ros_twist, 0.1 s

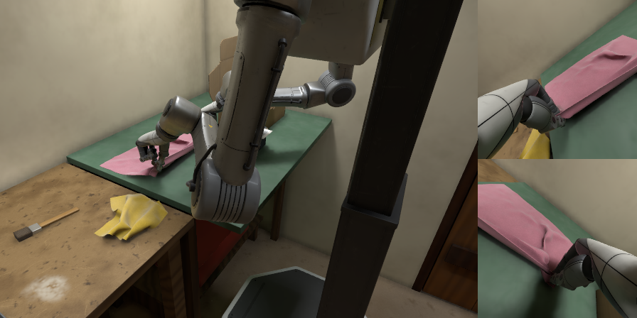R 484 -159 825, -5 0 -100, 100 1 -5, 0, tips 18 47 135, 17 63 135, 7 48 68, -11 46 61. L 479 129 846, 5 0 -100, -100 0 -5, 0, tips 17 -44 135, 18 -55 136, 7 -49 68, -11 -47 60. Base. Camera -127 728 1350, 41 -76 -50, -87 -49 3

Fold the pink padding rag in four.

right_twist: {linear: {x: 0.000, y: 0.000, z: 0.000}, angular: {x: 0.00, y: 0.00, z: 0.00}}
right_gripper: {position: 0.013}
right_thumb: {thumb_x: -0.001, thumb_y: -0.079, thumb_z: -0.011}
right_index: {index_x: 0.002, index_y: 0.058, index_z: -0.002}
right_middle: {middle_x: -0.011, middle_y: 0.029, middle_z: 0.018}
right_ring: {ring_x: 0.000, ring_y: 0.016, ring_z: 0.007}
left_twist: {linear: {x: 0.000, y: 0.000, z: 0.000}, angular: {x: 0.00, y: 0.00, z: 0.00}}
left_gripper: {position: 0.000}
left_thumb: {thumb_x: 0.000, thumb_y: 0.000, thumb_z: 0.000}
left_index: {index_x: 0.000, index_y: 0.000, index_z: 0.000}
left_middle: {middle_x: 0.000, middle_y: 0.000, middle_z: 0.000}
left_ring: {ring_x: 0.000, ring_y: 0.000, ring_z: 0.000}
cmd_vel: {linear: {x: 0.000, y: 0.000}, angular: {z: 0.00}}
